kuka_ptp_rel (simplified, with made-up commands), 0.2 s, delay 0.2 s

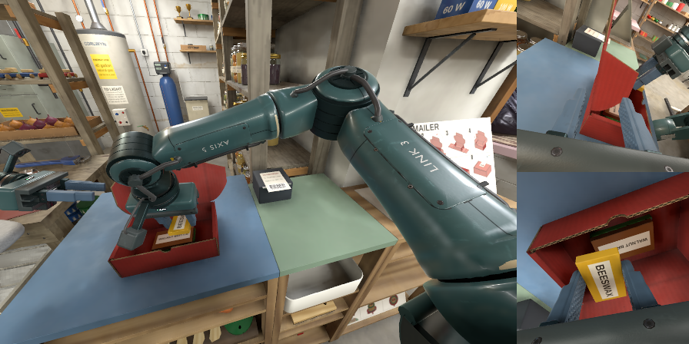R joints 116 5 -105 96 -85 78 -79, 445 44 100, 33 -5 -94, 19 98 1, 44. L joints 88 47 -90 53 -15 88 -81, 559 230 154, -8 -96 -26, -98 4 18, 41. Torso joints 254. Base. Camera 114 -30 406, 81 -29 -51, -34 -94 0

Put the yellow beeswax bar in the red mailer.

R: PTP_REL {A1 -2.36, A2 -1.62, A3 -1.94, A4 -1.19, A5 -1.80, A6 -1.97, A7 0.20}
R: GRIP(41.9)
L: PTP_REL {A1 0.00, A2 0.05, A3 0.02, A4 0.01, A5 0.02, A6 0.04, A7 -0.01}
